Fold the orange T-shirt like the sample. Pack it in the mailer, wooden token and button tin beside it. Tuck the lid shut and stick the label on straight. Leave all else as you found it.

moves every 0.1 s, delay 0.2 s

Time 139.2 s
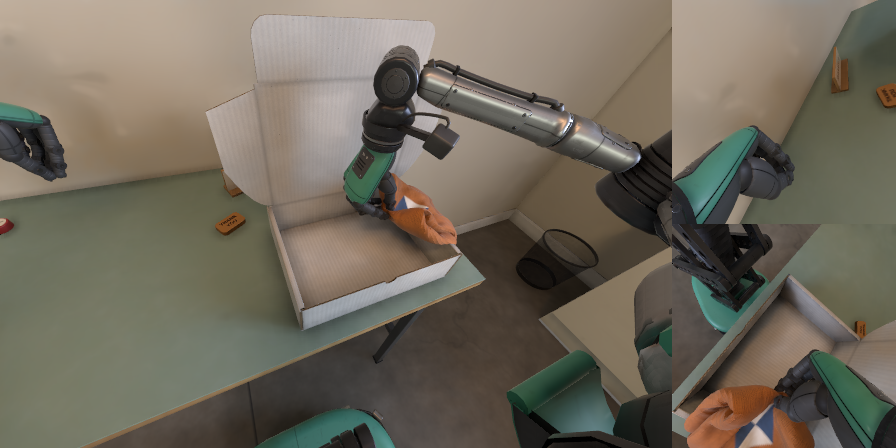C547 R528576330555580523426559470000t514539625i521553626m503551625r487547621l472549609e596534304 L385567335494600497486496401000t515459624i521449625m504451625r487450622l472447609e384541232 E478536

R491508496501500499500
R492507496
R493506497e495498503
hold
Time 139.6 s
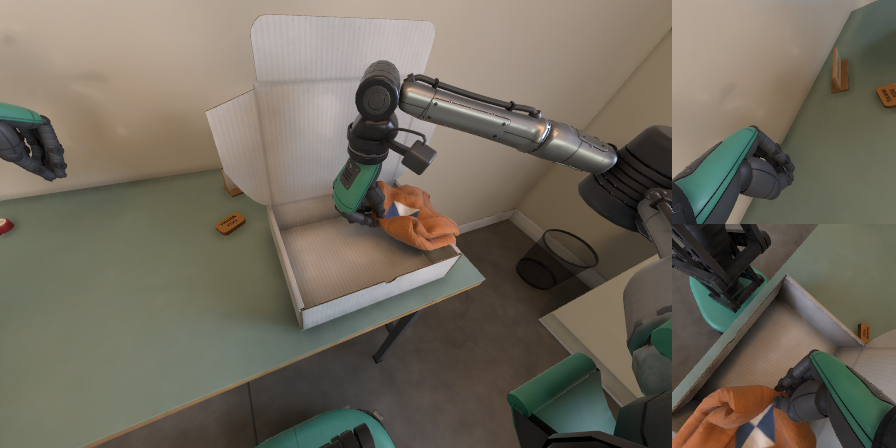C547 R523580328557579523427561470000t514539625i521553626m503551625r487547621l472549609e593535306 L385567335494600497486496401000t515459624i521449625m504451625r487450622l472447609e384541232 E478536

hold
R500500500
hold
hold
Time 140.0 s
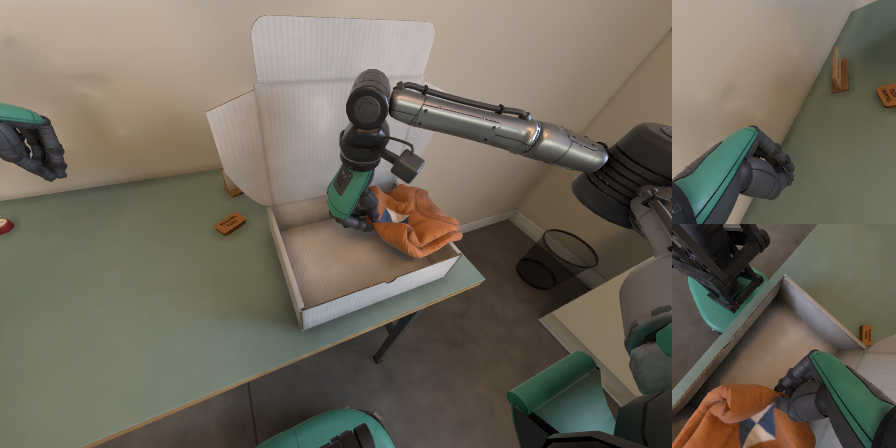C547 R522581328557579523427561470000t514539625i521553626m503551625r487547621l472549609e592534306 L385567335494600497486496401000t515459624i521449625m504451625r487450622l472447609e384541232 E478536

hold
hold
R500499499500500499500
hold
R500500500
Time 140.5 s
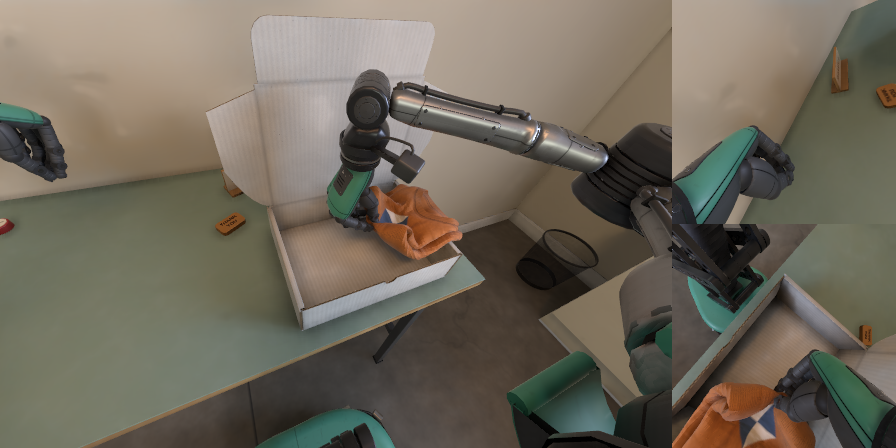C547 R522581327557579523427562470000t514539625i521553626m503551625r487547621l472549609e592534306 L385567335494600497486496401000t515459624i521449625m504451625r487450622l472447609e384541232 E478536

hold
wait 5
R498502499
R496505498500500501500
R494507497
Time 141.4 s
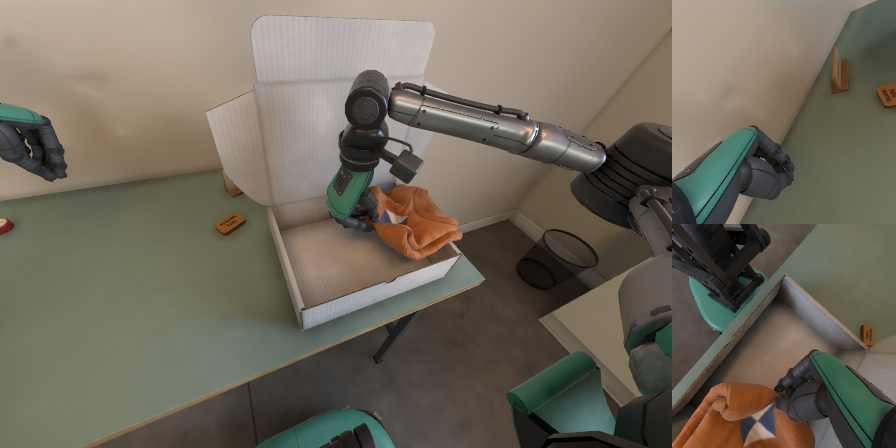C547 R522582328557579523427562470000t514539625i521553626m503551625r487547621l472549609e592534307 L385567335494600497486496401000t515459624i521449625m504451625r487450622l472447609e384541232 E478536

R493507497500500502500
R492508497
R492509497499500502500
R491509497
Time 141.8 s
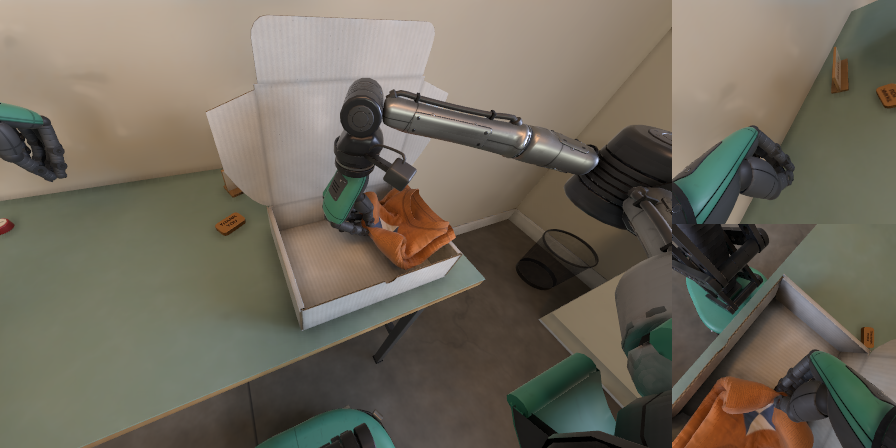C547 R520584327556580523426560470000t514539625i521553626m503551625r487547621l472549609e590536307 L385567335494600497486496401000t515459624i521449625m504451625r487450622l472447609e384541232 E478536

R491509496499500502500
R491509496
R491509496499500502500
R491508496499500504500
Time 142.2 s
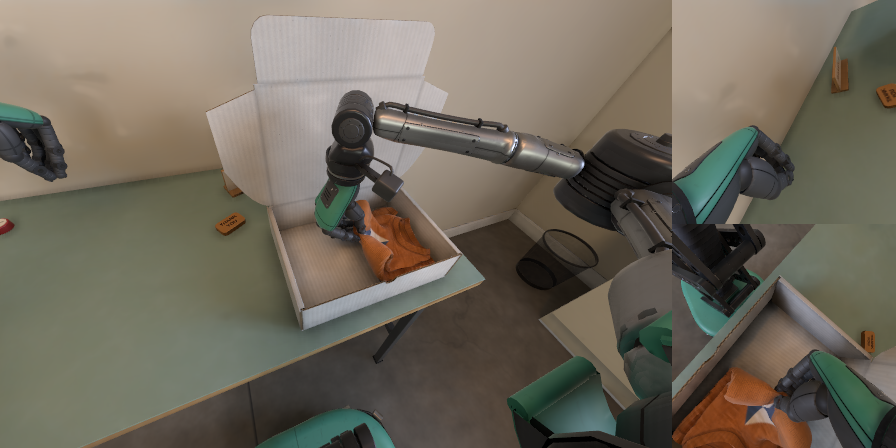C547 R515589325554582522425558469000t514539625i521553626m503551625r487547621l472549609e588537308 L385567335494600497486496401000t515459624i521449625m504451625r487450622l472447609e384541232 E478536

R491507496498500505500
R491507496498500506500
R491507497498500506500
R492507497498500505500
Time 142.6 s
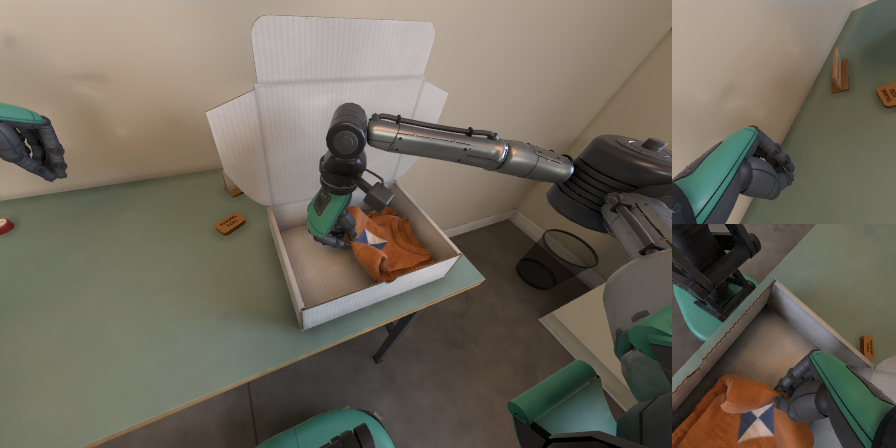C547 R512592323549585520422553468000t514539625i521553626m503551625r487547621l472549609e588539309 L385567335494600497486496401000t515459624i521449625m504451625r487450622l472447609e384541232 E478536

R493506497498500505500
R493505496498500505500
R494504497499500504500
hold
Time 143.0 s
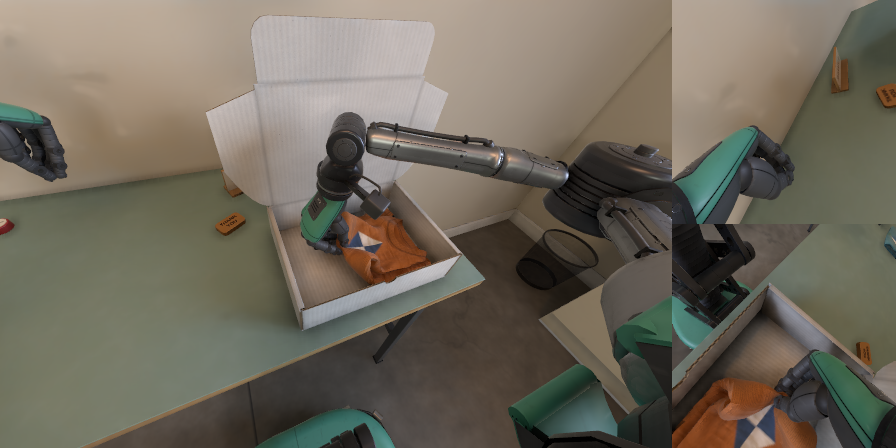C547 R508595322543589518418546466000t514539625i521553626m503551625r487547621l472549609e588541308 L385567335494600497486496401000t515459624i521449625m504451625r487450622l472447609e384541232 E478536

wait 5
Rt505537481i498478490
Rt504526488i499487494m501497497r500506501l499505501
Rt502503497i500504499m501509499r499514501l499512501
Rt501486499i500515500m501513499r500523502l500519500
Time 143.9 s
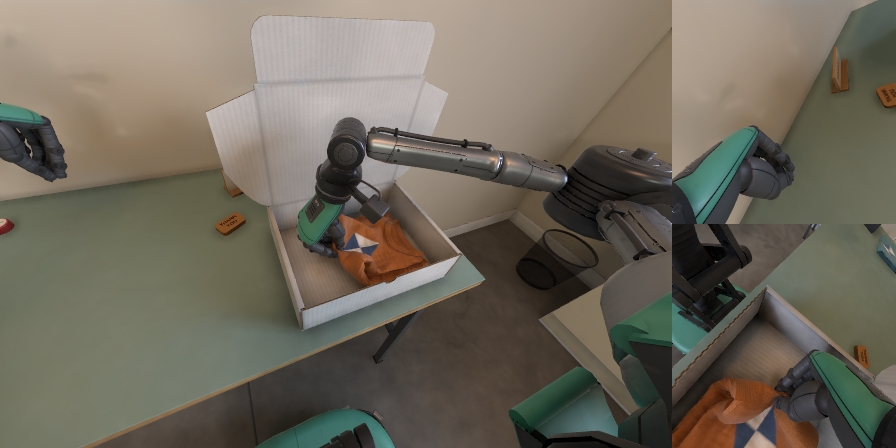C547 R507596322541590517417544466000t514539625i521553626m503551625r487547621l472550609e588542308 L385567335494600497486496401000t515459624i521449625m504451625r487450622l472447609e384541232 E478536

Rt501482500i499517499m500517500r500517500l501519499
Rt500482501i499515499m500513501r501510499l501512499
Rt500493500i500506499m500507501r501504499
Ri500501500
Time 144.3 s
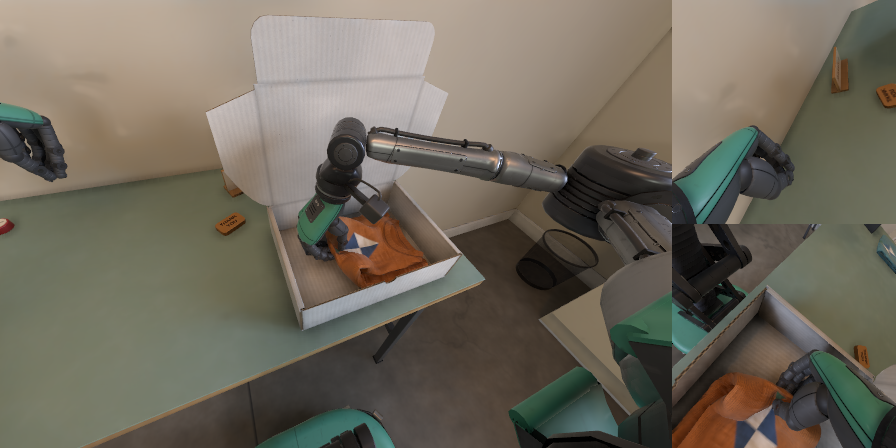C547 R507596322541590517417544466026t515526624i521568626m504567625r487568623l472570609e588542308 L385567335494600497486496401000t515459624i521449625m504451625r487450622l472447609e384541232 E478536

Rt500501500r500501500
Rm500499500
Ri500499500
R499499499499500503500
R498498499497500506500
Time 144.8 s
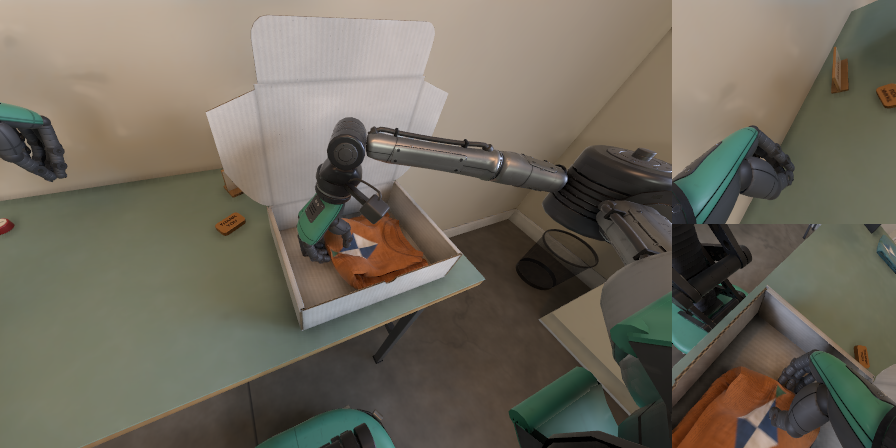C547 R507596322541590517417544466033t515523624i521571625m504570625r488571622l472572609e588542308 L385567335494600497486496401000t515459624i521449625m504451625r487450622l472447609e384541232 E478536

R497497499497500508500
R497497499497500508500
R497497498496500509500
R497496498496500509500
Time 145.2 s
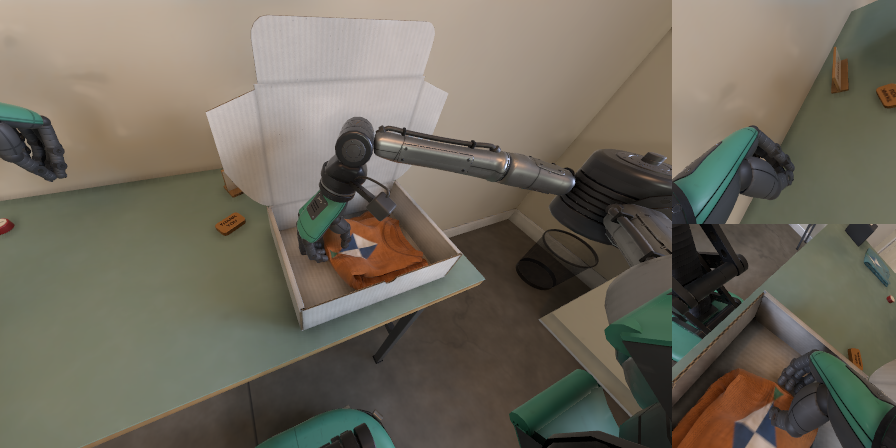C547 R505595321532594513413534465032t515523624i521570625m504570625r487571622l472572609e591542306 L385567335494600497486496401000t515459624i521449625m504451625r487450622l472447609e384541232 E478536

R497497499497500508500
R497497499498500507500
R499498499498500504500
hold
